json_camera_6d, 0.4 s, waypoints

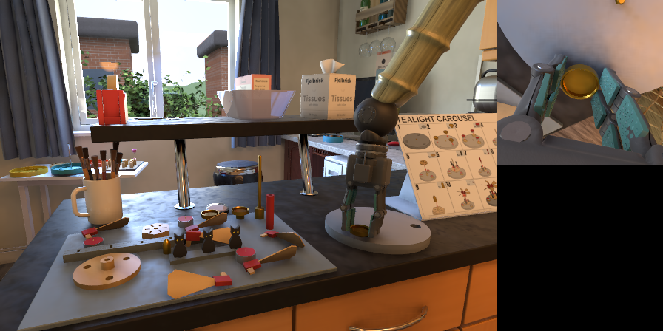R 243 127 677, -11 99 7, 80 13 -58, 43. Base. Camera 311, 0 -98 -21
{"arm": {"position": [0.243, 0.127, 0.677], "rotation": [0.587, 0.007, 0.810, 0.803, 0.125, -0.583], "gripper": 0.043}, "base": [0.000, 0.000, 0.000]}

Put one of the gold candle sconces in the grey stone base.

{"arm": {"position": [0.243, 0.128, 0.677], "rotation": [0.587, 0.000, 0.809, 0.803, 0.128, -0.582], "gripper": 0.057}, "base": [0.000, 0.000, 0.000]}
